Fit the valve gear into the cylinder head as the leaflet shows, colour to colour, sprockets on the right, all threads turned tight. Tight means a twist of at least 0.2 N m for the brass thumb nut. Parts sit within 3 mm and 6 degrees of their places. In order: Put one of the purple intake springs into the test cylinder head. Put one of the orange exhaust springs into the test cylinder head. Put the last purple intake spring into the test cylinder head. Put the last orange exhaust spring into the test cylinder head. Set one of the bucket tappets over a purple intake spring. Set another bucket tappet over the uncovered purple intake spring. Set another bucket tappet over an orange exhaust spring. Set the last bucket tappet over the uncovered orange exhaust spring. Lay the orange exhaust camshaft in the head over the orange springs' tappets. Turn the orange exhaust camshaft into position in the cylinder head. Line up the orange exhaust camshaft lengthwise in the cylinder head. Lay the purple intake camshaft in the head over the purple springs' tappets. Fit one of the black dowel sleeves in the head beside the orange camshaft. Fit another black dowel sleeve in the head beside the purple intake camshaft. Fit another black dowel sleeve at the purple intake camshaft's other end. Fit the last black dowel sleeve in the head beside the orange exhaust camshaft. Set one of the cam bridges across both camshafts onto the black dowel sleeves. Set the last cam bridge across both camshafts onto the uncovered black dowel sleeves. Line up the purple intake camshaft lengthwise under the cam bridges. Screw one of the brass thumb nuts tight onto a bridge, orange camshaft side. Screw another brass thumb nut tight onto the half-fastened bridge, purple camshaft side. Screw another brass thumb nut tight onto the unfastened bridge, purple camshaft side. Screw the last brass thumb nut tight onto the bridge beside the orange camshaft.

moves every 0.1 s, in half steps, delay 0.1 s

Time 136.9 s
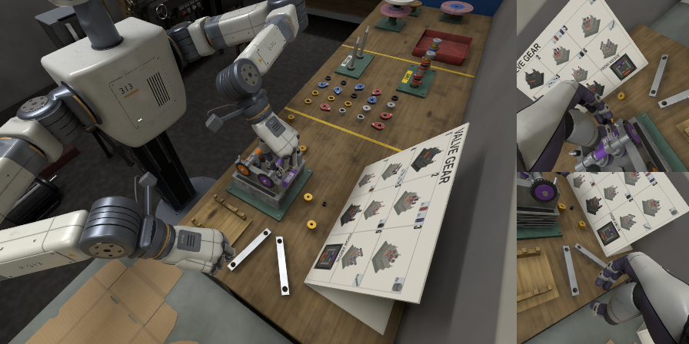C554 R468631291500600499600500505024t515528624i523566625m506567625r490540566l479539560e363593279 L504622340500600500421500561005t515464624i524445625m506444625r490459561l479460555e517572434

hold
hold
hold
L500512500
L502524499
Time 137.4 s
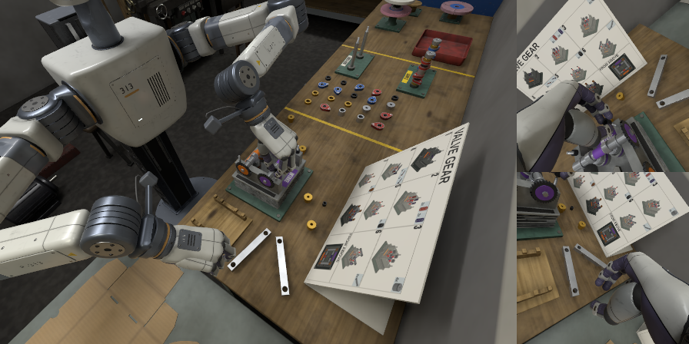C554 R468631291500600499600500505024t515528624i523566625m506567625r490540566l479539560e363593279 L504622340500600500421500561005t515464624i524445625m506444625r490459561l479460555e517572433

L502532499
L500528500
L500518500
hold
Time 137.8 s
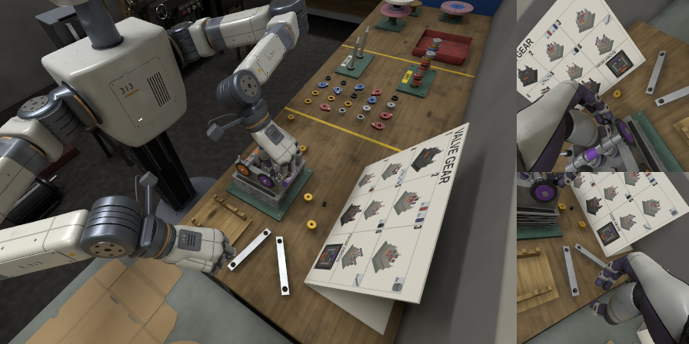C554 R468631291500600499600500505024t515528624i523566625m506567625r490540566l479539560e363593279 L504628340500600500421500561005t515464624i524445625m506444625r490459561l479460555e518575432

hold
L500500500
hold
Lt500497499i500501500m500501500
